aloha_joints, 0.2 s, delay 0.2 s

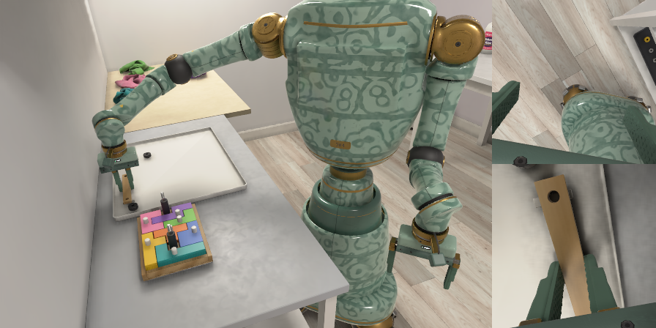R joints 54 69 -60 62 -122 85 -79, 450 -595 783, 0 0 -100, 71 -70 0, 23. L joints 11 -3 5 105 48 -136 45, 401 254 710, 0 0 -100, 0 -100 0, 110. Torso joints 293. Base. Camera 1073 196 1373, -75 -42 -51, -45 89 -7
[0.200, -0.058, 0.088, 1.833, 0.833, -2.382, 0.792, 1.00, 0.951, 1.196, -1.053, 1.087, -2.138, 1.487, -1.379, 0.21, 0.293, 0.000, 0.000, 0.000]

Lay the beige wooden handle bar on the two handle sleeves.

[0.201, -0.058, 0.088, 1.832, 0.833, -2.382, 0.792, 1.00, 1.059, 1.275, -1.062, 1.227, -2.196, 1.649, -1.368, 0.00, 0.293, 0.000, 0.000, 0.000]
